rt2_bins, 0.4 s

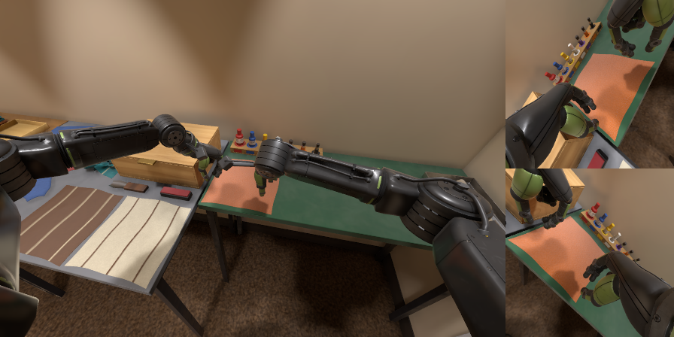R 525 63 101, -3 -2 -100, 98 18 -4, 19, tips 15 30 124, 24 63 126, 6 64 125, -10 40 66, -22 39 59. L 558 235 96, -8 4 -100, -84 53 9, 18, tips 15 -30 124, 23 -63 126, 6 -63 125, -10 -40 66, -22 -39 60. Base. Head 10 42. Camera 106 17 566, 73 13 -67, 18 -98 0

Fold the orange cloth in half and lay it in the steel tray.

0 133 117 106 126 142 164 206 128 128 128 128 128 128 128 128 128 128 128 128 128 128 128 115 123 105 133 136 135 207 128 128 128 128 128 128 128 128 128 128 128 128 128 128 128 128 128 128 128 128
